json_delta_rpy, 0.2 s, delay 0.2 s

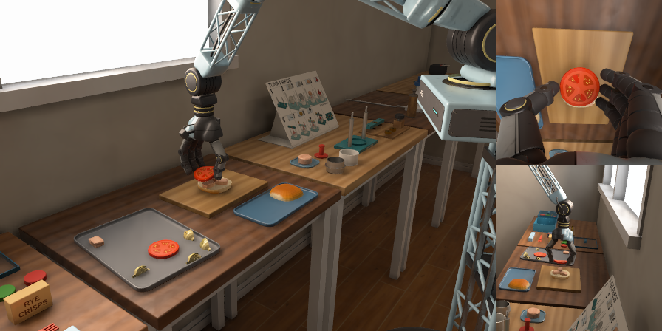R 782 -57 101, 1 0 -100, 90 -44 1, 74, tips 0 -49 176, 30 45 178, 0 48 178, -30 45 178. Base. Camera 380 1153 606, 20 -91 -36, -98 -21 0

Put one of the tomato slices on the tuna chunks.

{"arm": {"position": {"x": -2.4, "y": -6.2, "z": -11.0}, "rotation": {"roll": 0.2, "pitch": -0.1, "yaw": 0.6}, "grip": 0.38, "thumb": {"thumb_x": 0.0, "thumb_y": 1.3, "thumb_z": 0.1}}}
